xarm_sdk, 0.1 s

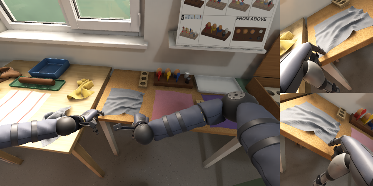R 458 70 17, 11 21 -97, 99 0 11, 72, tips 15 -13 123, 15 106 123, 6 44 74, -10 40 66, -22 39 59. L 466 268 6, 11 -21 -97, -99 0 -11, 68, tips 15 12 123, 15 -99 125, 6 -44 74, -10 -40 66, -21 -39 60. Base. Head 6 46. Camera 130 8 618, 69 7 -72, 10 -99 0
right.set_servo_cartesian([457.7, 69.7, 16.7, 173.7, -11.9, 91.4])
right.set_gripper_position(641)
right.move_thumb(15.3, -12.7, 122.9)
right.move_index(14.7, 106.0, 123.2)
right.move_middle(6.1, 43.5, 74.3)
right.move_ring(-9.8, 40.0, 66.1)
right.move_little(-21.6, 39.2, 59.1)
left.set_servo_cartesian([465.9, 267.9, 6.4, -173.3, -12.0, -91.5])
left.set_gripper_position(605)
left.move_thumb(15.4, 11.9, 122.8)
left.move_index(15.4, -99.2, 125.2)
left.move_middle(6.4, -43.6, 74.4)
left.move_ring(-9.8, -39.8, 65.7)
left.move_little(-21.0, -39.3, 59.5)
base.move(0.0, 0.0, 0.0)
head.move(5.9, 46.0)

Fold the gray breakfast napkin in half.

right.set_servo_cartesian([473.2, 76.4, 21.6, 173.7, -11.9, 91.5])
right.set_gripper_position(640)
right.move_thumb(15.8, -11.8, 123.0)
right.move_index(14.7, 105.8, 123.2)
right.move_middle(6.2, 43.4, 74.0)
right.move_ring(-10.4, 40.0, 65.7)
right.move_little(-20.9, 39.5, 58.9)
left.set_servo_cartesian([464.3, 268.0, 3.9, -174.0, -12.1, -91.4])
left.set_gripper_position(475)
left.move_thumb(14.8, 12.4, 122.8)
left.move_index(15.4, -91.1, 126.7)
left.move_ring(-9.8, -39.8, 64.9)
left.move_little(-20.8, -39.2, 59.6)
